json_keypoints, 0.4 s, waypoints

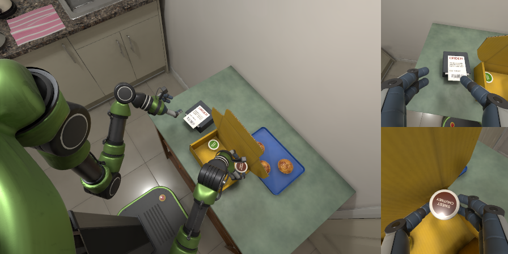R 518 -55 989, 54 -33 -77, -53 -85 0, 43, tips 0 -30 145, 12 33 147, -12 27 147. L 430 314 1065, 70 5 -71, 8 -100 0, 59, tips 0 39 145, 12 -37 147, -12 -38 147. Base. Camera 222 -109 1830, 25 35 -90, 83 -56 1
{"right": {"points": [452.9, -14.8, 1081.5, 534.5, -28.1, 989.1, 501.5, -81.5, 988.9], "thumb": [0.0, -30.0, 145.2], "index": [11.5, 32.5, 146.7], "middle": [-11.5, 27.2, 146.6]}, "left": {"points": [346.0, 307.3, 1149.9, 433.5, 274.3, 1064.9, 427.4, 353.3, 1065.0], "thumb": [0.0, 38.8, 145.1], "index": [11.5, -37.5, 146.5], "middle": [-11.5, -37.5, 146.8]}, "base": [0.0, 0.0, 0.000]}

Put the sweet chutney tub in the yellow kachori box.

{"right": {"points": [459.7, 14.8, 1058.6, 536.3, -11.5, 966.9, 508.0, -50.5, 967.1], "thumb": [0.0, -21.2, 143.5], "index": [11.5, 24.9, 145.6], "middle": [-11.5, 19.6, 144.8]}, "left": {"points": [346.6, 307.4, 1150.5, 433.4, 274.6, 1064.8, 427.6, 353.1, 1065.0], "thumb": [0.0, 38.3, 145.1], "index": [11.5, -37.2, 146.4], "middle": [-11.5, -37.3, 146.6]}, "base": [0.1, -0.3, 0.000]}
